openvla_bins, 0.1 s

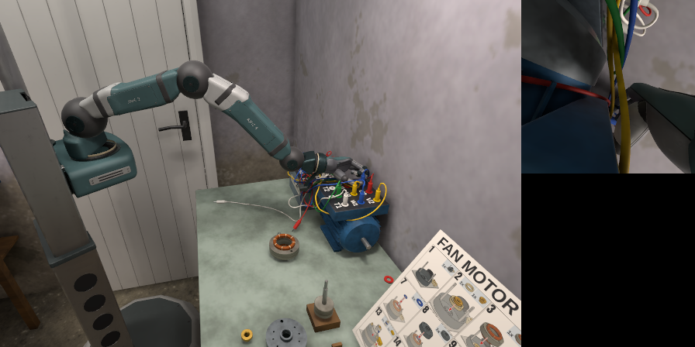R 320 25 928, 75 54 -38, 64 -48 60, 6, tips 17 31 107, 18 62 107, 6 43 72. Base. Camera 657, -3 -87 -49

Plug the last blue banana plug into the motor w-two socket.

128 128 128 128 128 128 19 128 128 127 128 128 128 128 129 129 128 128 128
